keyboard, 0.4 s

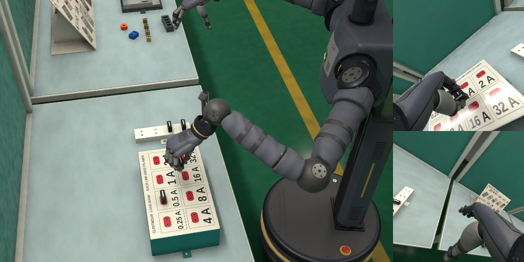R -14 983 1535, 0 100 0, -100 0 8, 96, tips 15 -12 123, 21 106 124, 4 106 125, -13 107 122, -28 104 102. L -49 1118 1011, 0 100 0, 98 0 19, 10, tips 16 -33 124, 21 -59 126, 4 -58 126, -13 -52 121, -28 -54 110. Camera 1279, 0 70 71, 100 0 0

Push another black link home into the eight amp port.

L> d22 f7 s60 x10
